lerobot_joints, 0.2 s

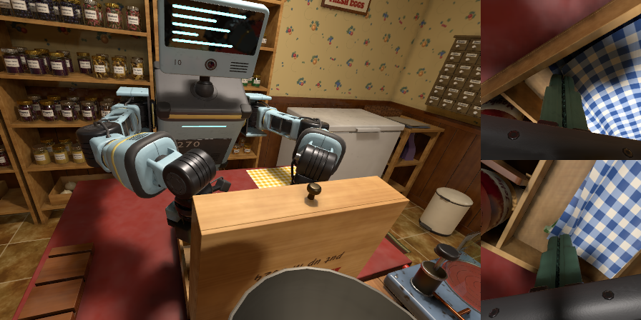R joints 126 14 -82 54 -86 97 -94, 648 -103 48, -5 11 -99, 70 71 4, 1. L joints 129 17 -87 58 -81 94 -94, 646 119 46, -4 -12 -99, 71 -71 5, 1. Torso joints 312. Base. Camera 1013 -182 468, -83 34 -45, 33 94 11
{"right_j1.pos": 126.3, "right_j2.pos": 13.7, "right_j3.pos": -81.8, "right_j4.pos": 54.4, "right_j5.pos": -85.8, "right_j6.pos": 96.9, "right_j7.pos": -93.9, "right_grip.pos": 1, "left_j1.pos": 128.5, "left_j2.pos": 16.9, "left_j3.pos": -87.2, "left_j4.pos": 57.5, "left_j5.pos": -81.2, "left_j6.pos": 93.8, "left_j7.pos": -93.7, "left_grip.pos": 1, "t1.pos": 312.3, "forward.pos": 0.0, "left.pos": 0.0, "turn_left.pos": 0.0}

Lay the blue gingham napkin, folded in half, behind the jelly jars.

{"right_j1.pos": 125.7, "right_j2.pos": 13.5, "right_j3.pos": -82.0, "right_j4.pos": 53.8, "right_j5.pos": -85.3, "right_j6.pos": 97.6, "right_j7.pos": -94.0, "right_grip.pos": 0, "left_j1.pos": 127.8, "left_j2.pos": 16.3, "left_j3.pos": -87.3, "left_j4.pos": 56.1, "left_j5.pos": -80.3, "left_j6.pos": 95.1, "left_j7.pos": -94.3, "left_grip.pos": 0, "t1.pos": 312.4, "forward.pos": 0.0, "left.pos": 0.0, "turn_left.pos": 0.0}
